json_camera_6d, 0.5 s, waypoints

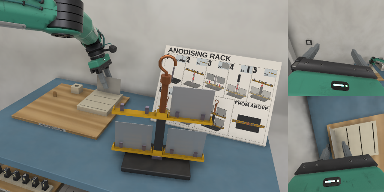R -156 -52 1080, 30 89 33, -30 42 -85, 40. L -1177 -636 597, 41 -33 85, 91 26 -34, 110. Base. Camera 529, 7 -89 -46
{"right": {"position": [-0.156, -0.052, 1.080], "rotation": [0.905, -0.152, -0.397, -0.304, 0.421, -0.855], "gripper": 0.040}, "left": {"position": [-1.177, -0.636, 0.597], "rotation": [0.108, -0.909, -0.402, 0.907, 0.255, -0.336], "gripper": 0.110}, "base": [0.000, 0.000, 0.000]}

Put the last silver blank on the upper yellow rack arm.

{"right": {"position": [-0.156, -0.052, 1.080], "rotation": [0.906, -0.151, -0.396, -0.303, 0.421, -0.855], "gripper": 0.000}, "left": {"position": [-1.177, -0.636, 0.597], "rotation": [0.107, -0.910, -0.401, 0.907, 0.255, -0.336], "gripper": 0.110}, "base": [0.000, 0.000, 0.000]}
